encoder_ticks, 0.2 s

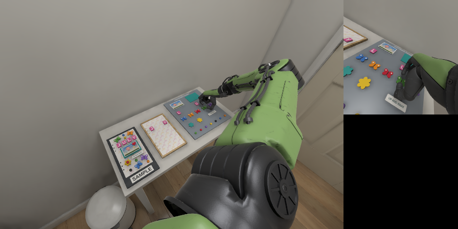R joints -53 89 57 36 106, 325 -652 22, 2 22 -98, 98 -20 -2, 14, tips 17 26 107, 17 68 108, 6 43 74, -10 40 66. Torso joints 683. Base. Head -51 48. Camera 99 -62 628, 42 -52 -75, -78 -63 0
1448,3061,2700,2456,3253,14,17,26,107,17,68,108,6,43,74,-10,40,66,683,0,0,2048,1466,2596

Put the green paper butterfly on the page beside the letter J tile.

1441,3063,2697,2439,3253,14,17,27,107,17,68,108,7,43,74,-10,41,66,682,0,0,2048,1467,2596
